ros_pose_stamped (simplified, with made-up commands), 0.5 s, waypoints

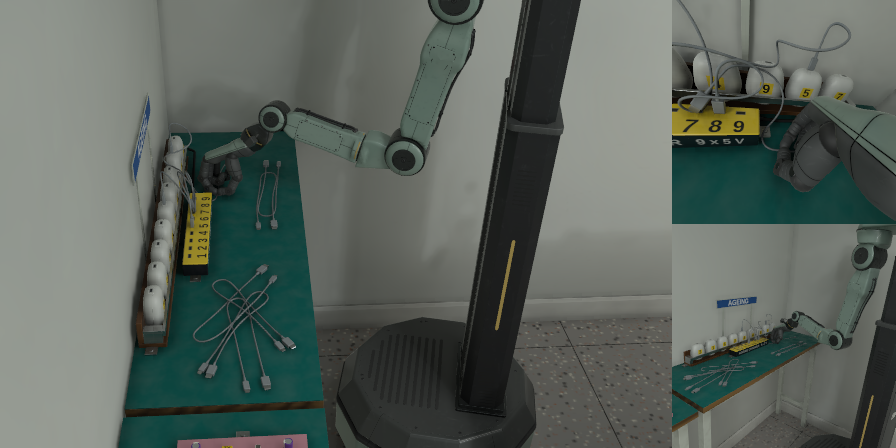R 632 24 -2, 7 33 -94, 98 -22 0, 0, tips 23 46 129, 25 62 131, 8 52 89, -13 48 79. Base. Camera 91 1732 1114, 11 -82 -56, -99 -16 4
pose: {position: {x: 0.6324, y: 0.0235, z: -0.0020}, orientation: {x: -0.769, y: -0.615, z: -0.134, w: 0.110}}
gripper: {position: 0.0000}
thumb: {thumb_x: 0.0228, thumb_y: 0.0459, thumb_z: 0.1290}
index: {index_x: 0.0251, index_y: 0.0618, index_z: 0.1313}
middle: {middle_x: 0.0082, middle_y: 0.0525, middle_z: 0.0893}
ring: {ring_x: -0.0132, ring_y: 0.0484, ring_z: 0.0795}
base: {forward: 0.0000, left: 0.0000, turn_left: 0.000}

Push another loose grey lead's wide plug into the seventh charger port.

pose: {position: {x: 0.6329, y: 0.0233, z: 0.0023}, orientation: {x: -0.769, y: -0.615, z: -0.133, w: 0.111}}
gripper: {position: 0.0005}
thumb: {thumb_x: 0.0239, thumb_y: 0.0605, thumb_z: 0.1206}
index: {index_x: 0.0282, index_y: 0.0473, index_z: 0.1211}
middle: {middle_x: 0.0083, middle_y: 0.0526, middle_z: 0.0820}
ring: {ring_x: -0.0132, ring_y: 0.0485, ring_z: 0.0739}
base: {forward: 0.0002, left: 0.0000, turn_left: 0.000}
